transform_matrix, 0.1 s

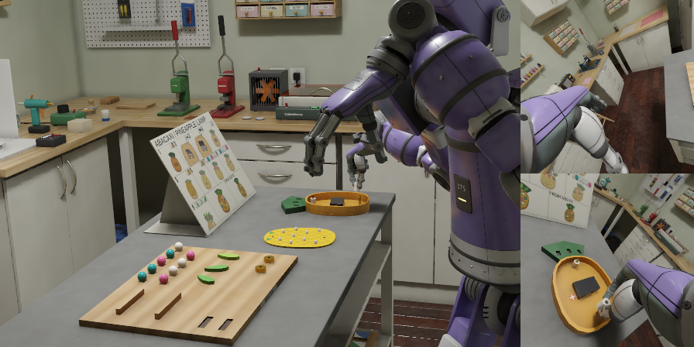R -92 -687 944, 1 1 -100, 5 -100 -1, 2, tips 16 35 124, 16 60 125, 7 44 63, -10 42 56. L 427 234 1281, 0 0 -100, -100 0 0, 96, tips 15 12 123, 21 -106 124, 4 -106 125, -13 -107 122. Base. Camera 954 1235 1569, -35 -90 -26, -93 37 -4
right matrix: 0.999 0.053 0.006 -0.092 0.053 -0.999 0.010 -0.687 0.006 -0.010 -1.000 0.944; gripper: 0.002; thumb: 0.016 0.035 0.124; index: 0.016 0.060 0.125; middle: 0.007 0.044 0.063; ring: -0.010 0.042 0.056
left matrix: 0.000 -1.000 0.004 0.427 -1.000 0.000 0.002 0.234 -0.002 -0.004 -1.000 1.281; gripper: 0.096; thumb: 0.015 0.012 0.123; index: 0.021 -0.106 0.124; middle: 0.004 -0.106 0.125; ring: -0.013 -0.107 0.122
base: 0.000 0.000 0.000

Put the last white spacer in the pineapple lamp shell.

right matrix: 1.000 -0.017 0.000 -0.106 -0.017 -1.000 -0.001 -0.699 0.000 0.001 -1.000 0.933; gripper: 0.001; thumb: 0.018 0.047 0.121; index: 0.018 0.048 0.122
left matrix: 0.001 -1.000 0.004 0.427 -1.000 -0.001 0.003 0.234 -0.003 -0.004 -1.000 1.281
